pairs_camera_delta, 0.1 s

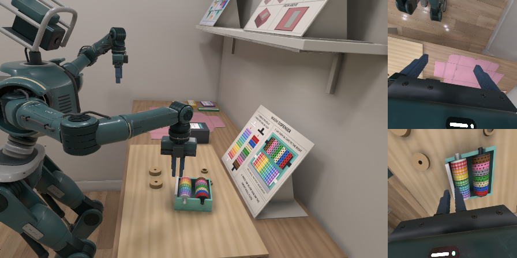R -54 144 929, -7 93 35, 100 6 3, 12. L -371 -252 1399, -7 93 36, -16 -36 92, 110. Base. Camera 581, 7 -93 -36

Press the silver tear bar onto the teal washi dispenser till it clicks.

R: position x=+3 y=-28 z=-24 rotation rx=+0.0 ry=+0.0 rz=+0.1 | L: position x=+0 y=+0 z=+0 | base forward=+0 left=+0 turn_left=+0.0
